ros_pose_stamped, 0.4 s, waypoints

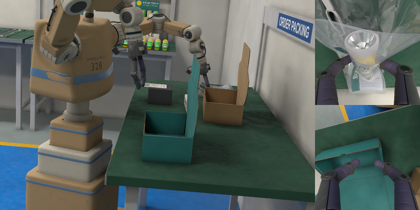R 369 -269 976, 21 0 -98, 0 100 0, 28, tips 0 -23 146, 0 21 146. L 482 535 804, 36 10 -93, -26 97 0, 42, tips 0 21 147, 0 -37 147. Base. Camera 880 -1854 1347, -26 93 -26, 95 29 8
right_pose: {position: {x: 0.3686, y: -0.2685, z: 0.9761}, orientation: {x: -0.002, y: 0.995, z: 0.000, w: 0.105}}
right_gripper: {position: 0.0277}
right_thumb: {thumb_x: 0.0000, thumb_y: -0.0229, thumb_z: 0.1465}
right_index: {index_x: 0.0000, index_y: 0.0214, index_z: 0.1465}
left_pose: {position: {x: 0.4819, y: 0.5351, z: 0.8044}, orientation: {x: -0.126, y: 0.974, z: 0.024, w: 0.188}}
left_gripper: {position: 0.0424}
left_thumb: {thumb_x: 0.0000, thumb_y: 0.0215, thumb_z: 0.1466}
left_index: {index_x: 0.0000, index_y: -0.0375, index_z: 0.1467}
base: {forward: 0.0000, left: 0.0000, turn_left: 0.000}

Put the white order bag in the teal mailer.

right_pose: {position: {x: 0.3686, y: -0.2689, z: 0.9760}, orientation: {x: -0.001, y: 0.994, z: 0.000, w: 0.105}}
right_gripper: {position: 0.0280}
right_thumb: {thumb_x: 0.0000, thumb_y: -0.0223, thumb_z: 0.1456}
right_index: {index_x: 0.0000, index_y: 0.0218, index_z: 0.1466}
left_pose: {position: {x: 0.4820, y: 0.5350, z: 0.8043}, orientation: {x: -0.126, y: 0.974, z: 0.023, w: 0.185}}
left_gripper: {position: 0.0228}
left_thumb: {thumb_x: 0.0000, thumb_y: 0.0125, thumb_z: 0.1463}
left_index: {index_x: 0.0000, index_y: -0.0357, index_z: 0.1468}
base: {forward: 0.0000, left: 0.0002, turn_left: 0.000}
